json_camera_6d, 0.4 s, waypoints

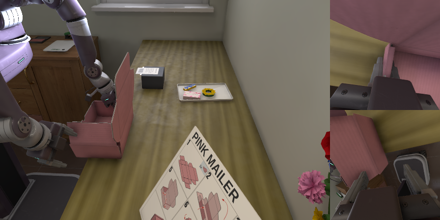R -300 117 712, 15 37 92, -21 92 -33, 85. L -177 12 1005, 43 75 50, -6 58 -82, 13. Base. Camera 1383, -1 -82 -57
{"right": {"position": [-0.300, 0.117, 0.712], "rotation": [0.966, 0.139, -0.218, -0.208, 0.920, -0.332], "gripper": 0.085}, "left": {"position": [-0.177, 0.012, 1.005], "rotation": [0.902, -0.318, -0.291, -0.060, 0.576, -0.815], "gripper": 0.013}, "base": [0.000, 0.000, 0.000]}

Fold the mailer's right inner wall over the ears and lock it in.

{"right": {"position": [-0.281, 0.095, 0.763], "rotation": [0.995, 0.049, -0.084, -0.086, 0.852, -0.517], "gripper": 0.085}, "left": {"position": [-0.176, 0.019, 1.010], "rotation": [0.899, -0.315, -0.304, -0.068, 0.584, -0.809], "gripper": 0.004}, "base": [0.000, 0.000, -0.001]}
